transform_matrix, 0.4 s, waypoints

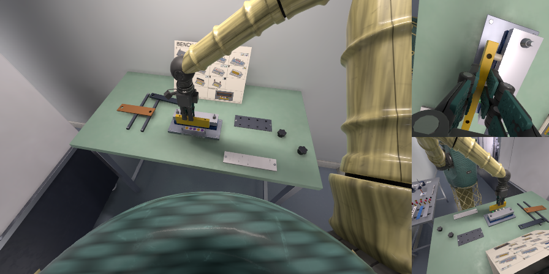R 657 47 137, 0 0 -100, 97 -24 0, 14. Base. Head -3 54. Camera 124 -4 695, 59 -3 -81, -5 -100 0
matrix: 0.239 0.971 0.003 0.657 0.971 -0.239 0.004 0.047 0.005 0.002 -1.000 0.137; gripper: 0.014
base: 0.000 0.000 0.000
head: -0.055 0.940

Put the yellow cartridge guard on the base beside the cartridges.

matrix: 0.239 0.971 -0.005 0.657 0.971 -0.239 0.006 0.046 0.004 -0.006 -1.000 0.126; gripper: 0.008
